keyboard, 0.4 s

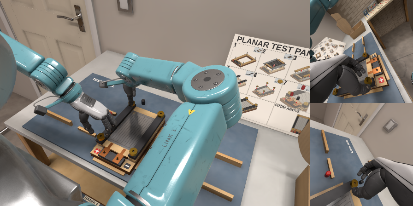R -85 524 611, 0 100 0, -7 0 100, 34, tips 16 22 124, 24 72 125, 6 71 125. L -174 523 449, 0 100 0, -99 0 11, 34, tips 15 -22 125, 24 -71 126, 7 -71 125. Base. Camera 614, 0 67 74, 100 0 0

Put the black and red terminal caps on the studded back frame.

R> d5 w8 q3 x1 index 0 -1 0 L> w8 e2 x2 thumb 0 -1 0 index 0 2 0
